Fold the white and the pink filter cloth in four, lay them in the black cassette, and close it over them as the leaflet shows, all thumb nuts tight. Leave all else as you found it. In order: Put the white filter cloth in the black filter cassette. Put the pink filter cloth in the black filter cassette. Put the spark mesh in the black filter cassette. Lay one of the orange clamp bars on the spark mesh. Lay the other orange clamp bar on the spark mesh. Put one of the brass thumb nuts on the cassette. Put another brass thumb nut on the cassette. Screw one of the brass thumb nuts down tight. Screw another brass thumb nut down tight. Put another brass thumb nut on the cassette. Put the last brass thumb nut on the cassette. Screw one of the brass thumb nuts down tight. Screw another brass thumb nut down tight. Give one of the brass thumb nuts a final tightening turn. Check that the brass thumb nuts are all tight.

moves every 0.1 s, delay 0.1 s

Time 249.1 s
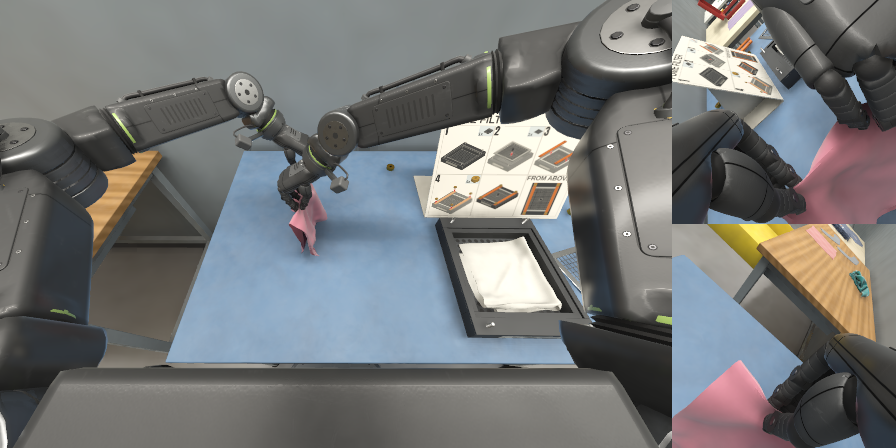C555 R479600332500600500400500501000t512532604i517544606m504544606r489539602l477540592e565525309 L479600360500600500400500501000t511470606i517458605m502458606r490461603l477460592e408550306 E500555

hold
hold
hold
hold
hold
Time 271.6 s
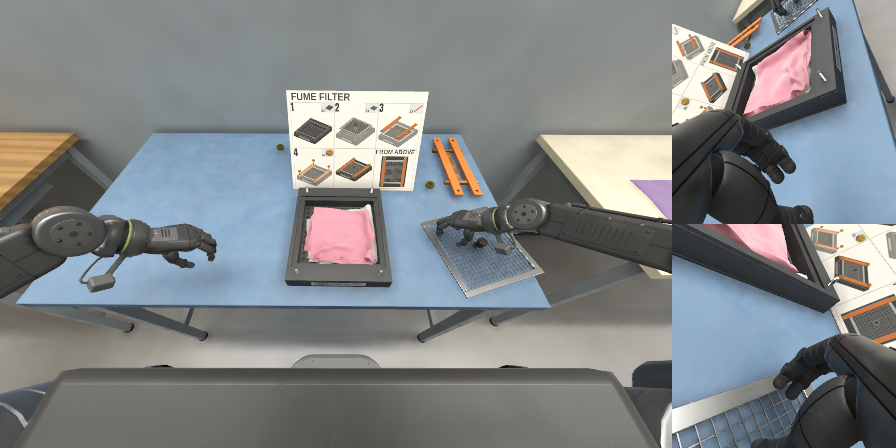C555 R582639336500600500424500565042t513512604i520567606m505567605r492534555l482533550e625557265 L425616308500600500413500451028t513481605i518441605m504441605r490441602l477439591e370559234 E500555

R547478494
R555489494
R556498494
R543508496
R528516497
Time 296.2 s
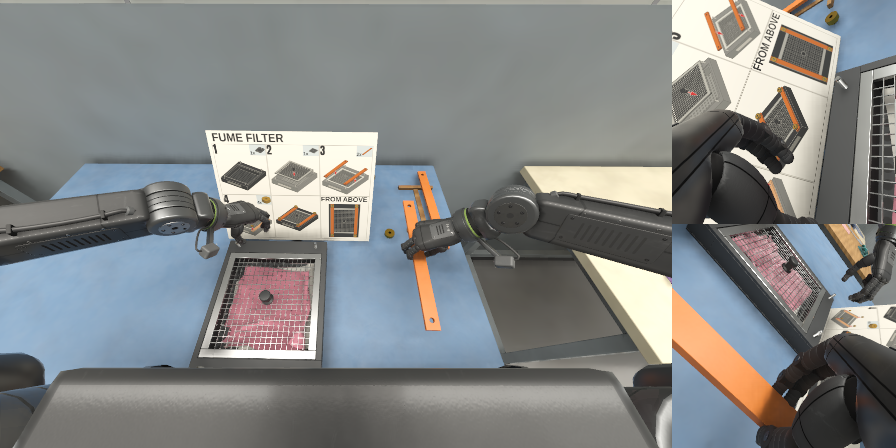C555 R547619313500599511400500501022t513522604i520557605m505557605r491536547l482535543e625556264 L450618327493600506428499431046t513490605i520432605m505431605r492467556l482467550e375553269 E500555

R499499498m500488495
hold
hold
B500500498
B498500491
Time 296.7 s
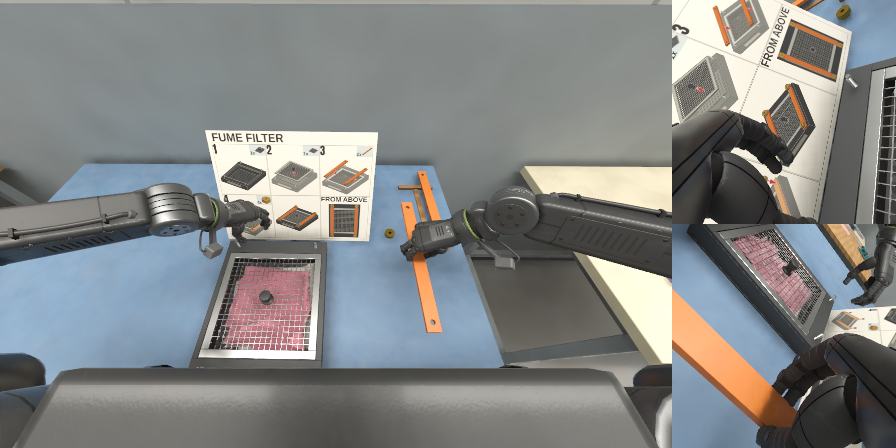C555 R547619312500599511400500500022t513522604i520557605m505557605r491536547l482535543e625556264 L450618327493599507430500428046t513490605i520432605m505431605r492467556l482467550e376553270 E500555

B496500480
B495500469
B493500459
B491500451
B490500442
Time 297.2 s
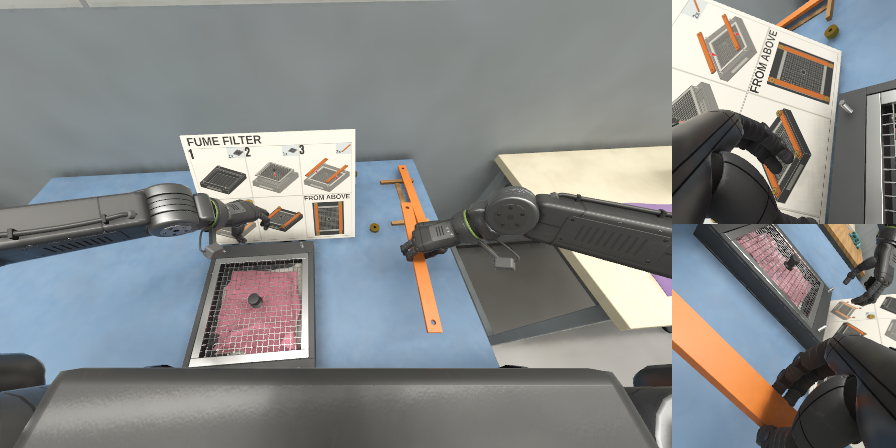C555 R547619312500599511400500500022t513522604i520557605m505557605r491536547l482535543e624556266 L450618327493599507430500428046t513490605i520432605m505431605r492467556l482467550e375553267 E500555

B489500435
B487500429
B486500425
B486500422
B486500420
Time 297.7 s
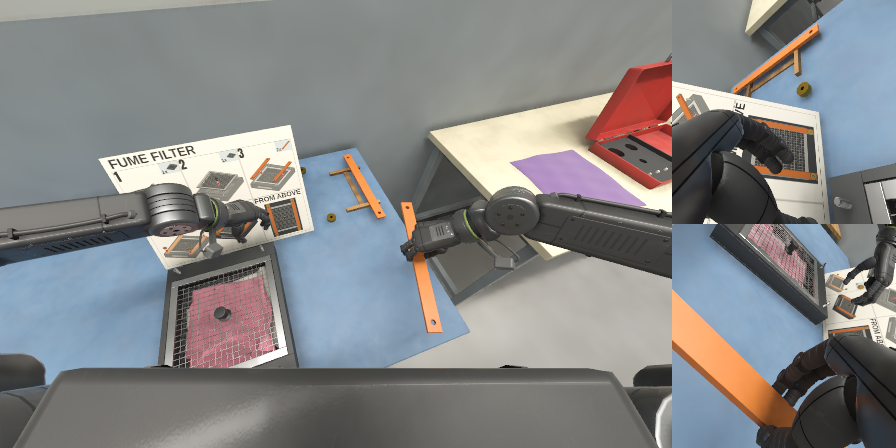C555 R547619312500599511400500500022t513522604i520557605m505557605r491536547l482535543e624556268 L450618327492599507430500428046t513490605i520432605m505431605r492467556l482467550e374553266 E500555

L500500499 B486500419
B486500420
B487500423
B487500428
B488500433
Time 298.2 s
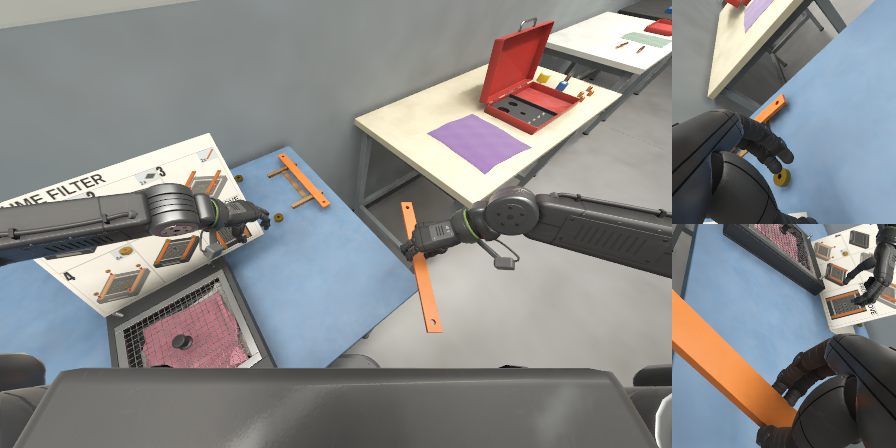C555 R547620312500599511400500500022t513522604i520557605m505557605r491536547l482535543e623556268 L450618327492599507430500428046t513490605i520432605m505431605r492467556l482467550e374553267 E500555

B489500440
B491500447
B492500456
B494500466
B496500476
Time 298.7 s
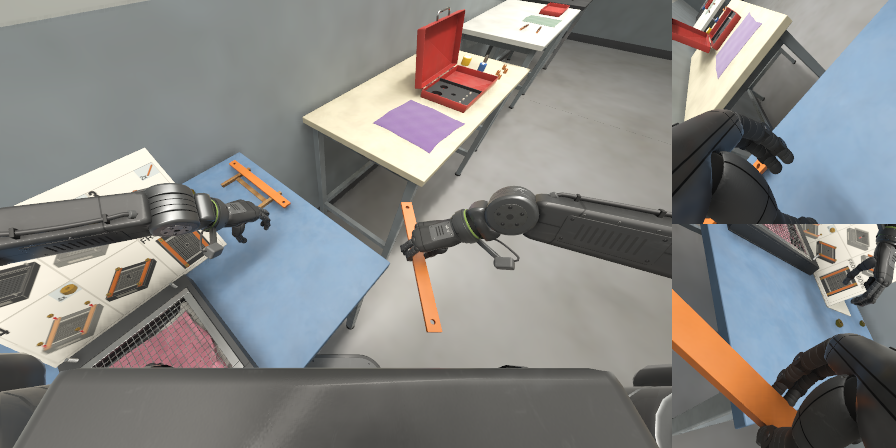C555 R547620312500599511400500500022t513522604i520557605m505557605r491536547l482535543e625556264 L450618328492599507430500428046t513490605i520432605m505431605r492467556l482467550e376553270 E500555

B498500486
hold
hold
hold
hold
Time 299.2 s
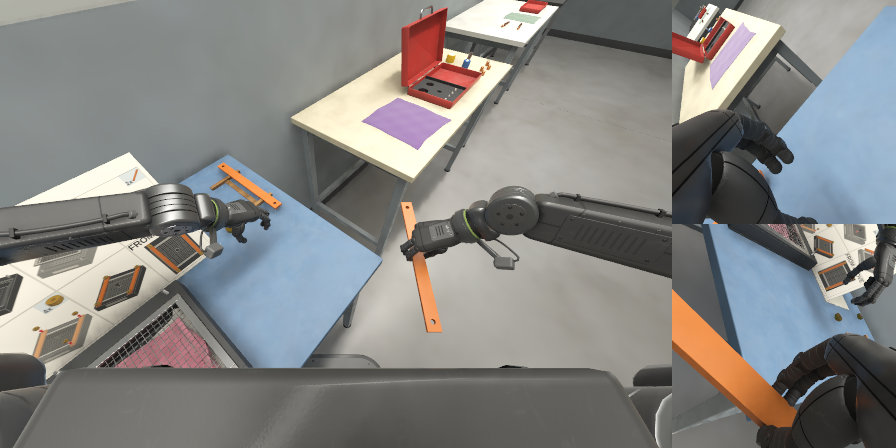C555 R547620312500599511400500500022t513522604i520557605m505557605r491536547l482535543e625556264 L450618327492599507430500428046t513490605i520432605m505431605r492467556l482467550e376553270 E500555

hold
L497502524500499500500
L493504549500497500500
L490506570500496500500
L489506578501496500500e525495543
L488506580501496500500e530496546
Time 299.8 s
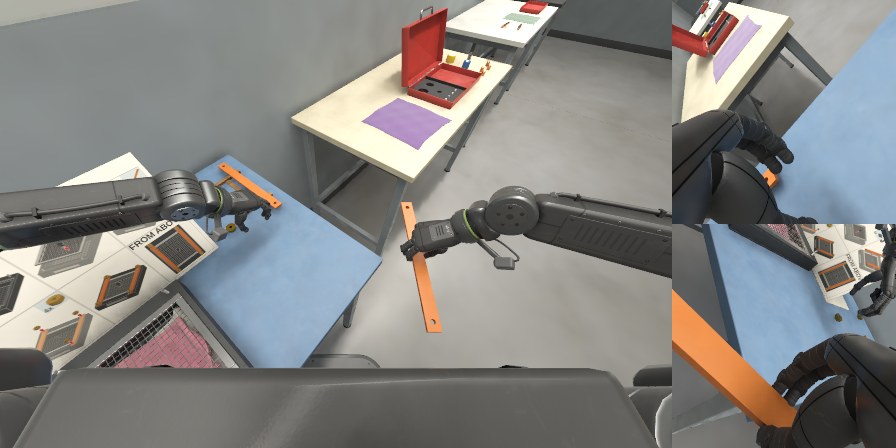C555 R547619312500599511400500500022t513522604i520557605m505557605r491536547l482535543e625556264 L448620342492600506432499427046t513490605i520432605m505431605r492467556l482467550e381552280 E500555

L487506580502495500500e533499545
L483508575
L477511570502496500500
L470514562
L463517555
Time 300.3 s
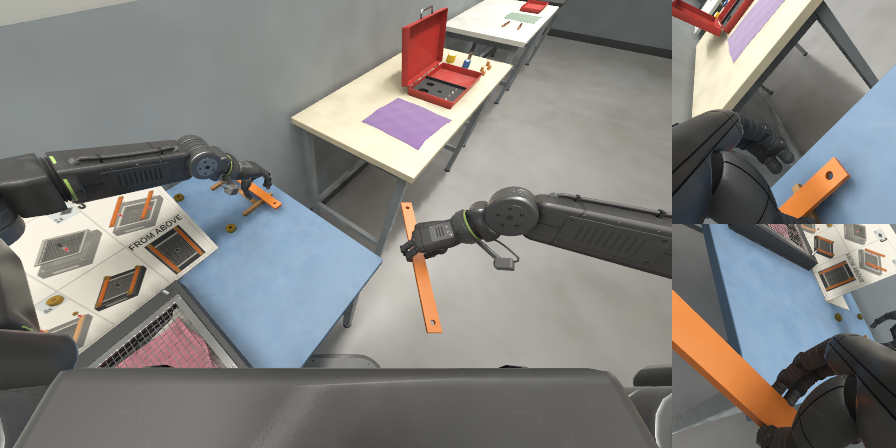C555 R547620312500599511400500500022t513522604i520557605m505557605r491536547l482535543e625556263 L441624372492600505436499423046t513490605i520432605m505431605r492467556l482467550e392554294 E500555

L459520549
L458522544
L462526537
L468528529
L478523518
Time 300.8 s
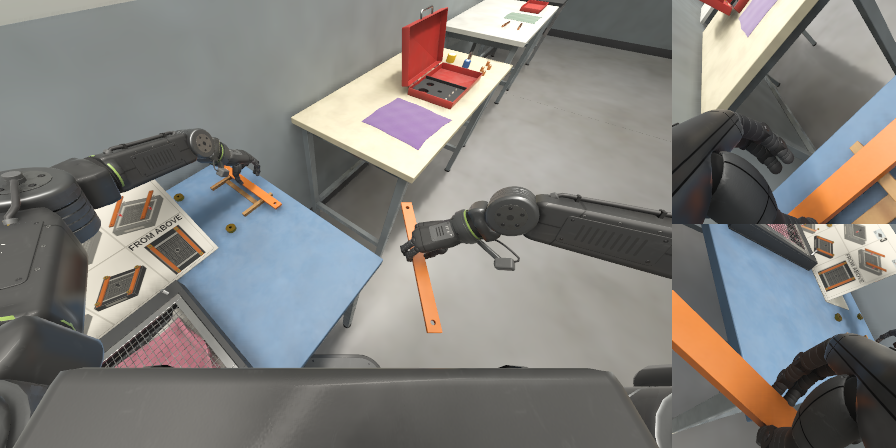C555 R547620312500599511400500500022t513522604i520557605m505557605r491536547l482535543e625556263 L427632391492600506436499423046t513490605i520432605m505431605r492467556l482467550e404567302 E500555

hold
hold
hold
hold
hold
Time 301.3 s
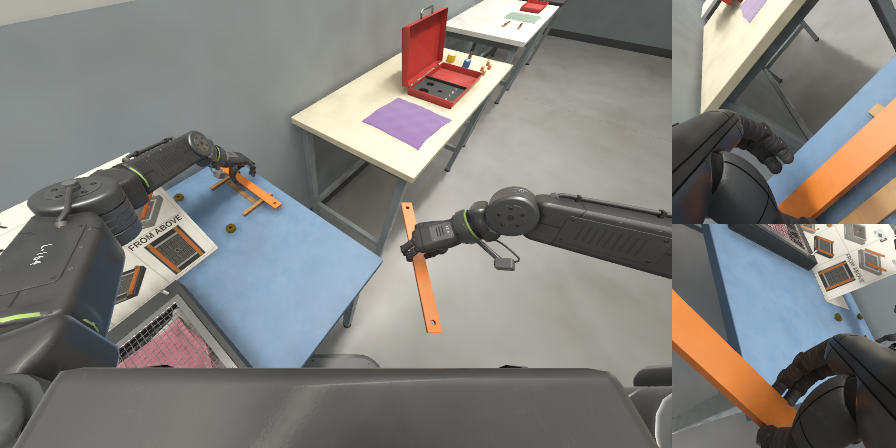C555 R547620312500599511400500500022t513522604i520557605m505557605r491536547l482535543e625556263 L423637394492599506437500423046t513490605i520432605m505431605r492467556l482467550e408571304 E500555

L500507499
L500514499
L500519499
L499519498
L500514498
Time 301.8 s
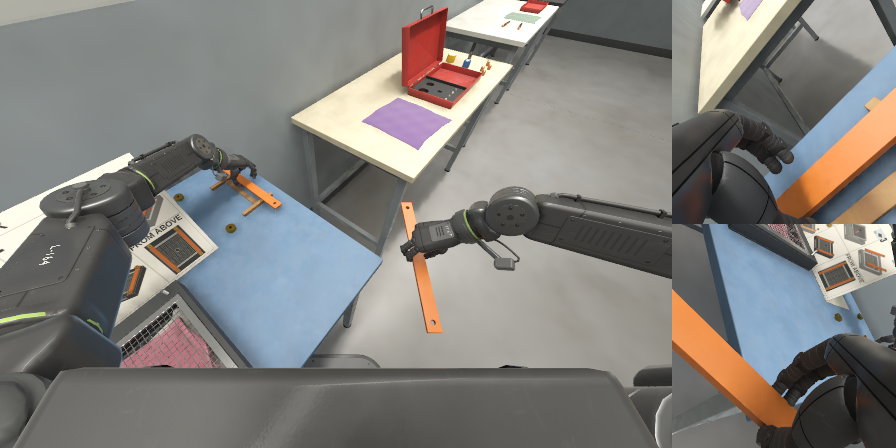C555 R547620312500599511400500500022t513522604i520557605m505557605r491536547l482535543e625556263 L422640394492599506437500423046t513490605i520432605m505431605r492467556l482467550e410573304 E500555

hold
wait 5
L500498498
hold
hold
hold
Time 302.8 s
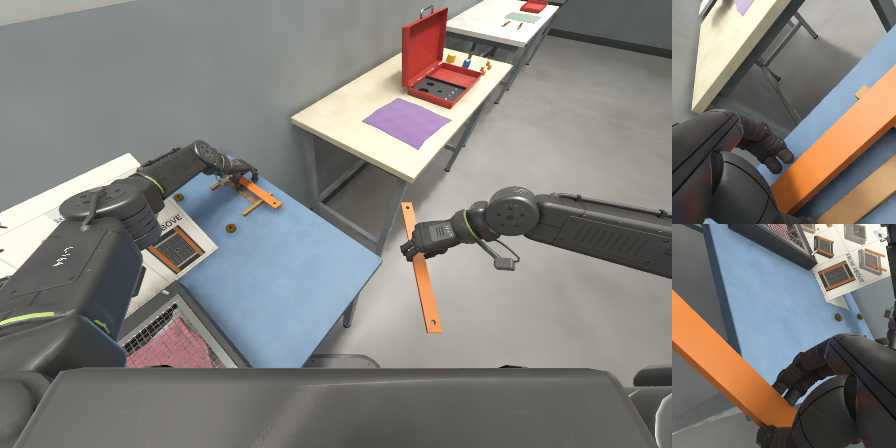C555 R547620312500599511400500500022t513522604i520557605m505557605r491536547l482535543e625556263 L422644394492599507437500423046t513490605i520432605m505431605r492467556l482467550e412575305 E500555

Lt500498500i500503500m500503500
Lt500492500i500508500m500509500
Lt500489500i500512500m500512500
Lt500489500i500510500m500510500
Lt501490498i500504499m500505498r500500499l501500499
Lt502478493i499509498m500509496r500500498l501500498
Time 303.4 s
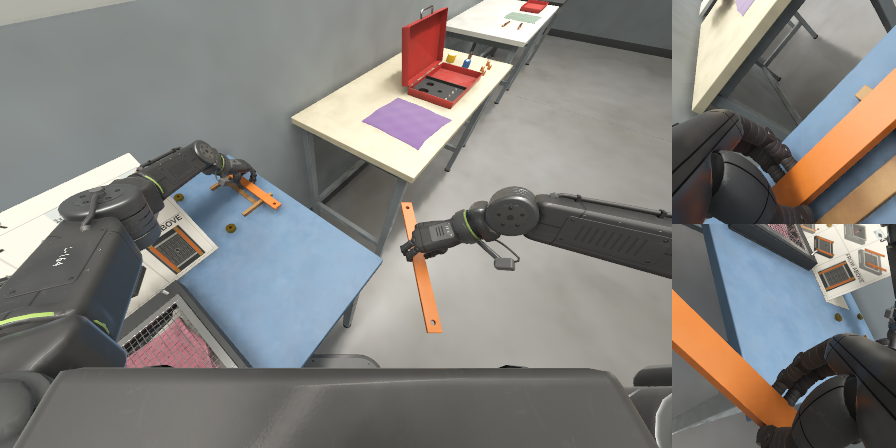C555 R547620312500599511400500500022t513522604i520557605m505557605r491536547l482535543e625556263 L422644394492599507437500423026t513480605i520442605m505442606r492467556l482467550e412575305 E500555

Lt504465484i498516494m499515492r500500497
Lt504465482i498518493m499518491l501500498
Lt504463481i497522492m499521491r500500497l501500498
hold
Lr500500498l500500498
Lt504466483i498520493m500519492r500500498l500500498
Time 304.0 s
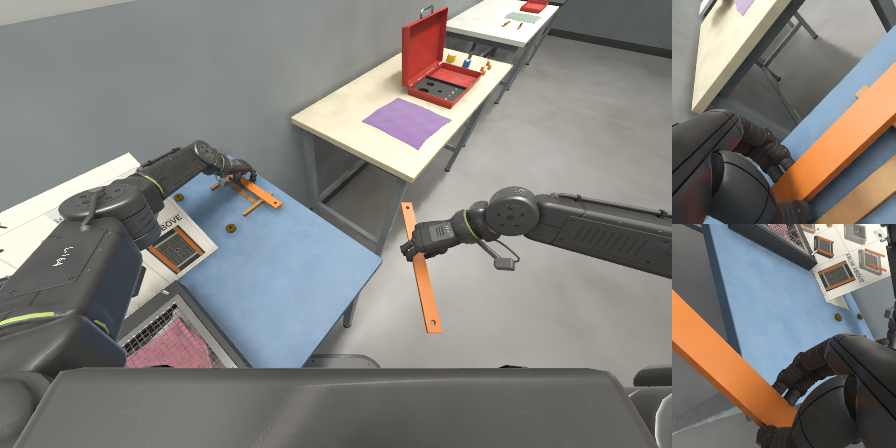C555 R547620312500599511400500500022t513522604i520557605m505557605r491536547l482535543e625556263 L422644394492599507437500423022t513477604i519443605m505443605r492467551l483467547e412575305 E500555

L500498498t503470487i499516495m500515494r500500498
Lt502474490i500514496m499513495r500500498l500500498
Ri498486496m499487495 Lt501478492i500512497m499511496
L501496497t501483495i499510498m499509497r500499498l500499499
L502485496t500485496i499509498l500499499
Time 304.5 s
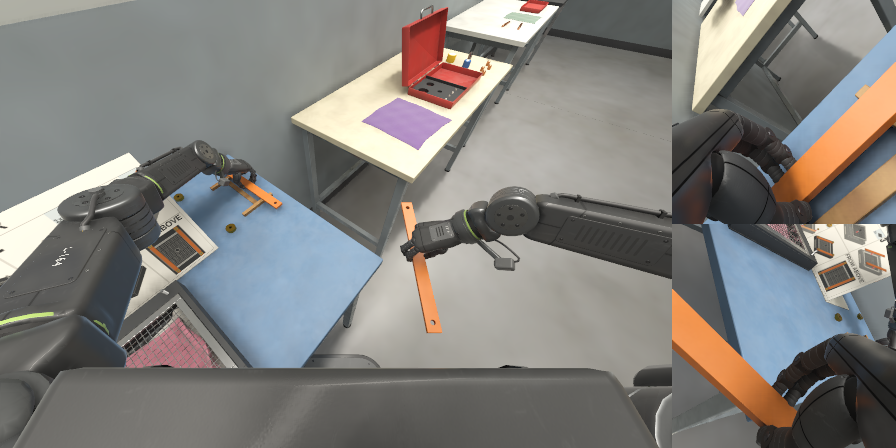C555 R547620312500599511400500500022t513522604i519557605m505557605r491536547l482535543e625556263 L422644394492599507437500423023t513478604i520443605m505443605r492467549l482467544e412575305 E500555

L504473494t500486496m500508497e481479495
L512465486501502500500i499508498r499499499l500499499
Rt502525491i499486495 L522462475500504500500t501483495m500508497
L533464462500506500500t502480494i498510497m499510496r499499500
L541467452499507500500t502477492i498511496m499511495r500499500l500499500
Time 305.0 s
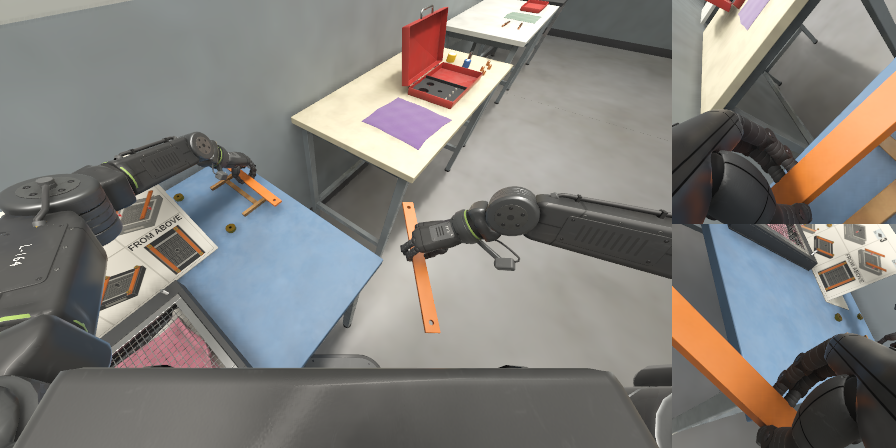C555 R547619311500599511400500500022t513522604i519557605m505557605r491536547l482535543e625556263 L427633390491599508435500424023t512479604i520443605m505443605r491465547l482465543e404567302 E500555

R499499499 L546471445499508499500t502476491i498512496m499512495
R497499499t502527490 L547474441499509499500t503474491i499513496m500512495r500499499e475471479
R494499500 L544479436499514499500t503471488i499514495m500514494e477478479
R491499500 L540484432499519499500t503470488i499515495e479485477
R489499500 L536488429499523499500t503472489i498514496e481491477
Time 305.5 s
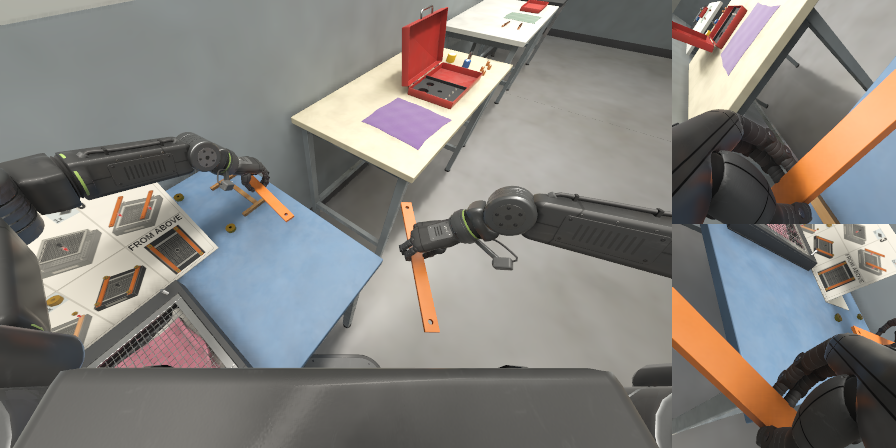C555 R546620312500599511400500500022t512522604i519557605m505557605r491536547l482535543e624556265 L445623367493599509424500435022t513478604i520444605m506443605r492464547l482465543e389554291 E500555

R487498500 L534491427499525499500t503474490i498513496m499513495e482496478
R486498500 L533492427499525500500t503475490i498512496m499512495e485497480
R486499500 L533493426499525500500t502477492m499511496e487499482
R486499501 L531494426499527500500t502478492i498511496e489499484
R486499501 L528495425499528500500t502478493e490500485
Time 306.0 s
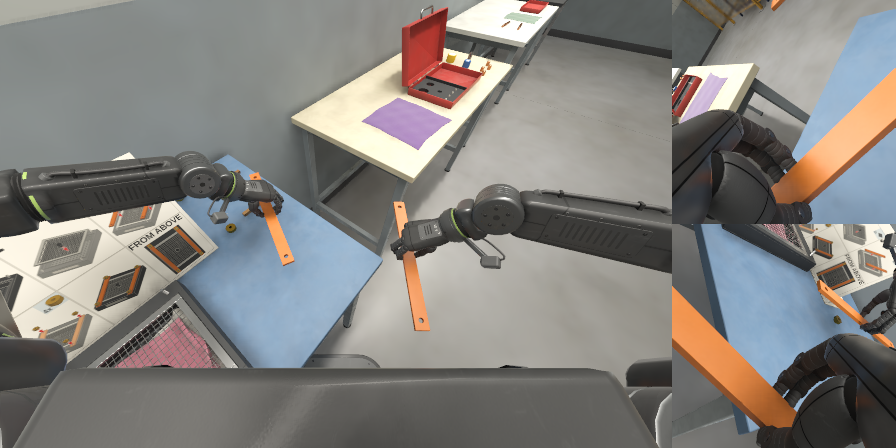C555 R541619313500599510400500500022t512522604i519557605m505557605r491536547l482535543e623556270 L458620339496599511407500463023t513478604i520443605m505443605r492464547l482465543e383552283 E500555

R485499501 L524496423499531500500e492501486
R485499501 L519497426499532500500t502476491i499513496m500512495e492502487
R488499500 L513498444499525499500t502474490m500513495
L507498467499516499500t502473490
Lt502474490
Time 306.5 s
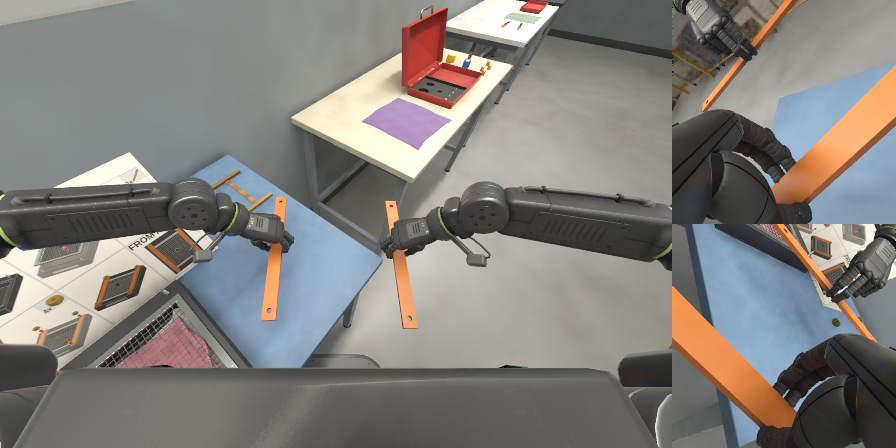C555 R536620313500599511400500500022t512522604i519557605m505557605r491536547l482535543e621557274 L465619316500599512400500496023t513478604i520444605m505443605r492464547l482465543e380553278 E500555

hold
hold
Lt503475491m499512495
hold
hold
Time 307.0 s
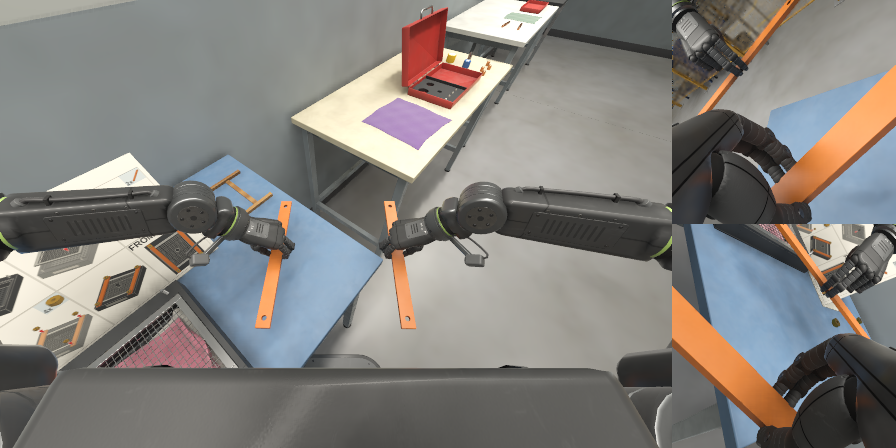C555 R535620313500599511400500500022t512522604i519557605m505557605r491536547l482535543e620557275 L465619313500599511400500501023t513478604i520443605m505443605r492464547l482465543e380553278 E500555

L500500499
hold
hold
hold
hold
L500499499 B500501502
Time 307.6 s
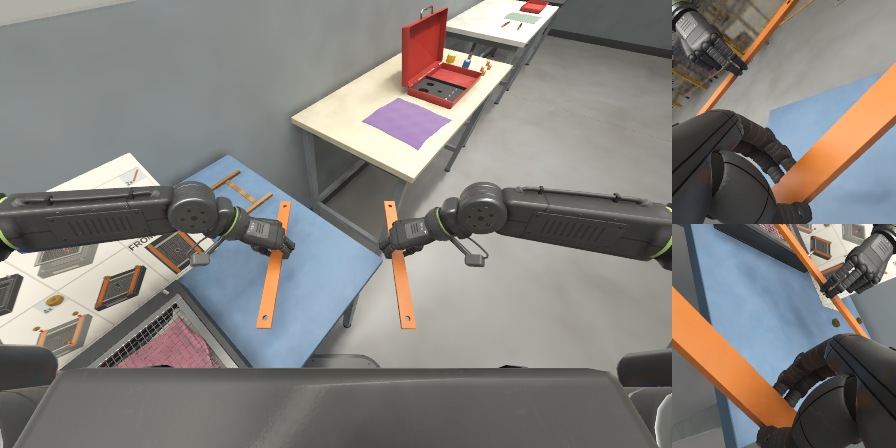C555 R535620313500599511400500500022t512522604i519557605m505557605r491536547l482535543e620557275 L465619314500599511400500501023t513478604i520443605m505443605r492464547l482465543e380553278 E500555

B499502509
B497505520
Rt501527490 B495508531
L498499498 B494510541
R497498498500500499500 B493512550
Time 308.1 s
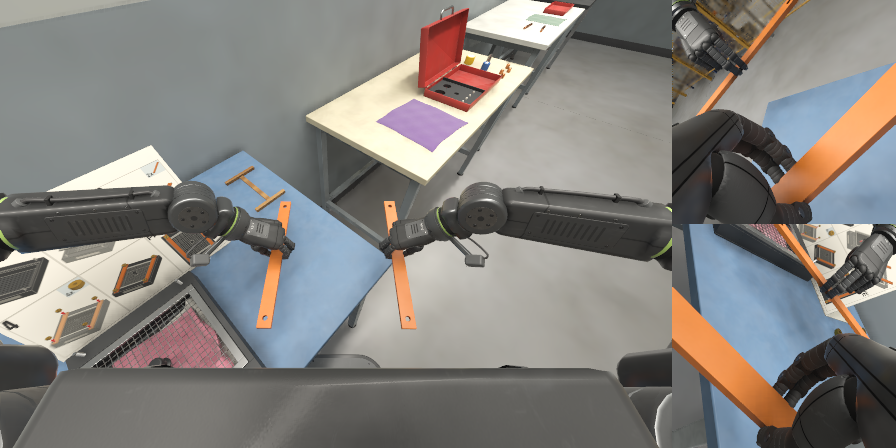C555 R535620313500599511400499500022t512522604i519557605m505557605r491536547l482535543e620557274 L465619313500599511400500501023t513478604i520443605m505443605r492464547l482465543e379553278 E500555

B492515558
B491516565
B490517571
B489518576
B488520579
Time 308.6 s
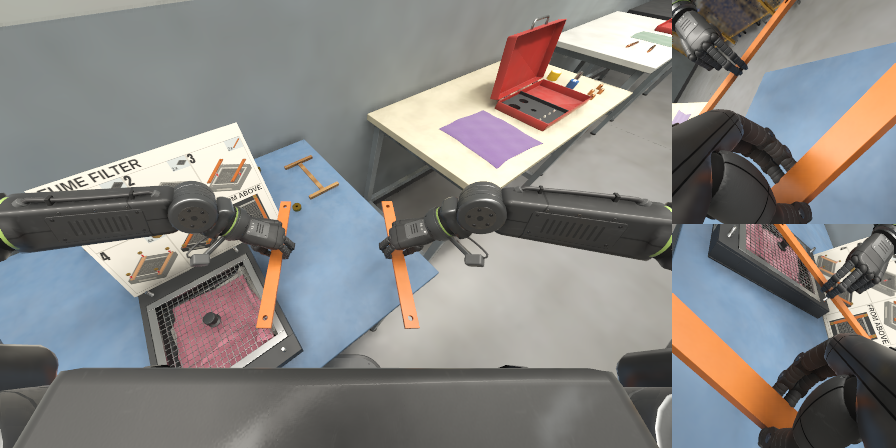C555 R535620313500599510400500500022t511522604i519556605m505557605r491536547l482535543e622556271 L465620313500599510400500501023t513478604i520443605m505443605r492464547l482465543e382553281 E500555

B488520580
B488520580
B488519579
Rt503526490m500487494 B488518576
B489517572
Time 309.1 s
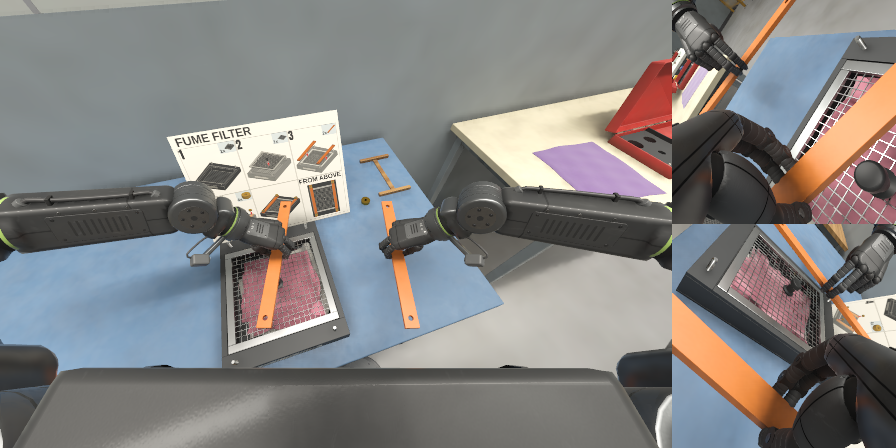C555 R535620313500599510400500500022t511522604i519556605m505557605r491536547l482535543e623556272 L465620313501599511400500501023t513478604i520443605m505443605r492464547l482465543e383553282 E500555

B491517566
B492515559
Rt504527489 B493513551
B494510543
B495508533
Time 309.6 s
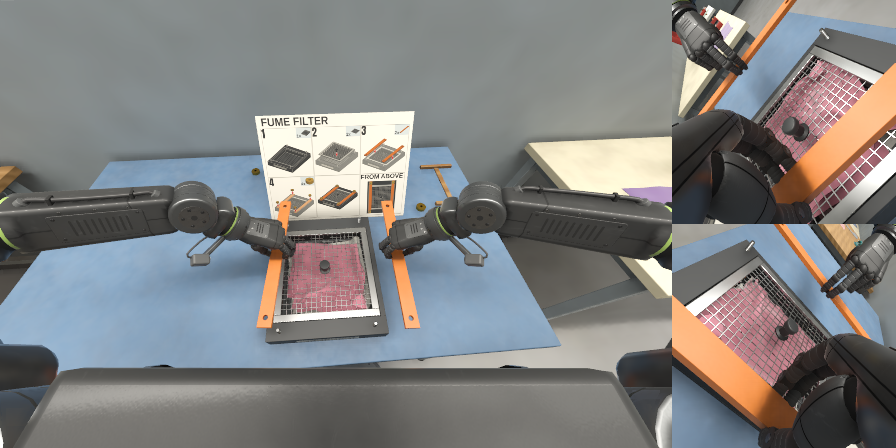C555 R535620313500599510400500500022t511522604i519556605m505557605r491536547l482535543e622556273 L466620314501599511400501501023t513478604i520443605m505443605r492464547l482465543e382553280 E500555

Rt504528489i499486495m500486494 B497505522
Rt504529489i499485495 B499503511
hold
hold
Rt503527489i499486495
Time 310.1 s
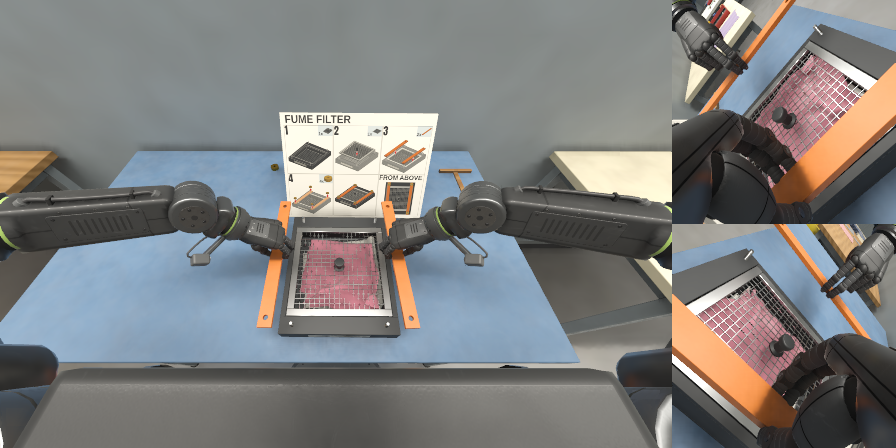C555 R535620313500599510400500500022t512522604i519556605m506557605r491536547l482535543e620556275 L465620314500599510400500501023t513478604i520443605m505443605r492464547l482465543e380553278 E500555

Rt503526490m498487494
Rt503526491i498487496m498487495
Ri498488496
Rm500488495
hold
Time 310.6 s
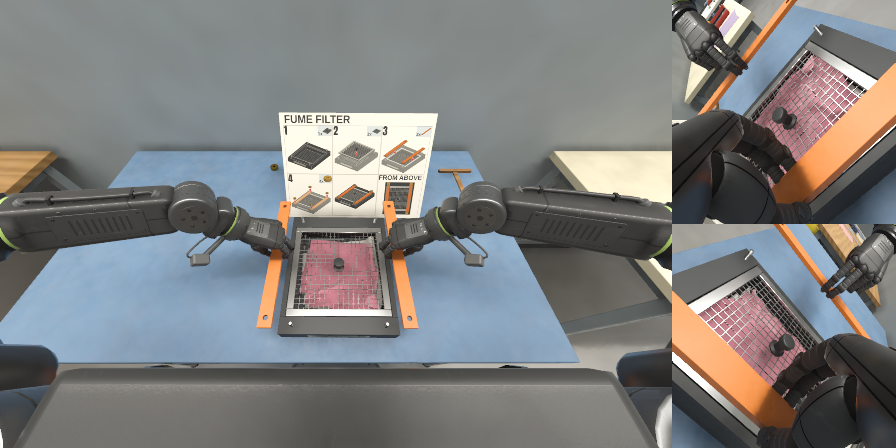C555 R535620313500599510400500500022t512521604i519556605m505556605r491536547l482535543e620556275 L465619314500599511400500501023t513478604i520443605m505443605r492464547l482465543e380553278 E500555

hold
R491502499498501500500t503525491 L511502499498500500500
R483505499495501500500 L521506499497500500500
R479509499494501500500 L527510500496501500500
R481511500494501500500 L526512501496501500500
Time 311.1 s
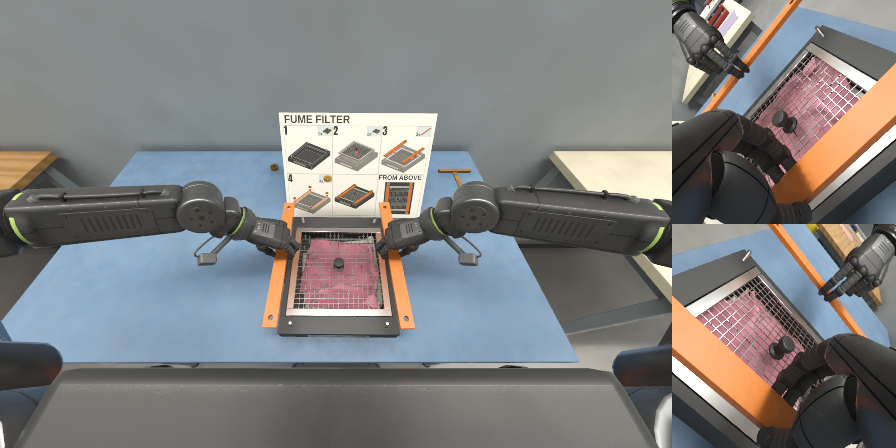C555 R532621314500600508400500501022t512521604i520556605m506557605r491536547l482535543e619557278 L469621314500600508400500501023t513478604i520443605m505443605r492464547l482465543e382553281 E500555

R486512499496501500500 L520512500
R490512498 L513511498t501475491
R494510497 L507509498
R497507498 L503507498
hold
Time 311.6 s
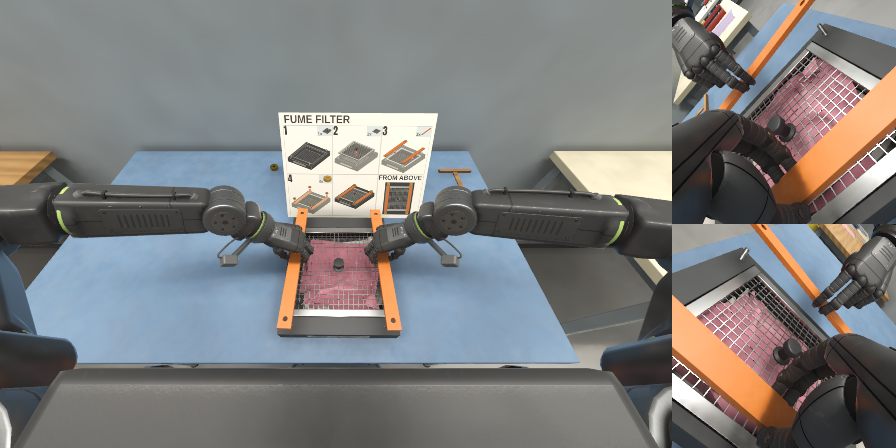C555 R528626313501600503400500502022t512521604i520556605m506557605r491536547l482535543e615559283 L475626314500600505400500502023t512478604i520444605m505443605r492464547l482465543e387555288 E500555

Rt504525491
hold
hold
R500500499 L499500498500499500500
R500501499500501500500 L499501498500498500500
